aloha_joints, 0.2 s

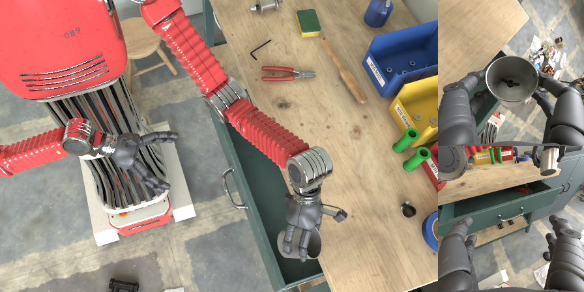R joints 29 16 -69 120 19 -51 107, 352 184 960, 35 81 -47, 92 -40 -1, 126, tips 19 -74 146, 18 74 147, -18 74 147, -18 -74 147. L joints 43 22 8 75 22 -94 122, 661 446 978, 45 -6 -89, 61 -71 35, 72, tips 18 45 147, 18 -43 146, -18 -40 147, -18 42 146. Torso joints 511. Camera 788 190 1929, -41 13 -90, 31 95 0
[0.755, 0.378, 0.143, 1.303, 0.382, -1.646, 2.125, 0.57, 0.018, 0.045, 0.147, 0.018, -0.043, 0.146, -0.018, -0.040, 0.147, -0.018, 0.042, 0.146, 0.508, 0.282, -1.206, 2.088, 0.328, -0.891, 1.861, 1.00, 0.019, -0.074, 0.146, 0.018, 0.074, 0.147, -0.018, 0.074, 0.147, -0.018, -0.074, 0.147, 0.511]

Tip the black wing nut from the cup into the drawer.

[0.804, 0.338, 0.232, 1.226, 0.353, -1.695, 2.333, 0.45, 0.018, 0.040, 0.147, 0.018, -0.034, 0.146, -0.018, -0.033, 0.146, -0.018, 0.032, 0.146, 0.509, 0.282, -1.206, 2.087, 0.328, -0.891, 1.860, 1.00, 0.019, -0.074, 0.146, 0.018, 0.074, 0.147, -0.018, 0.074, 0.147, -0.018, -0.074, 0.147, 0.511]
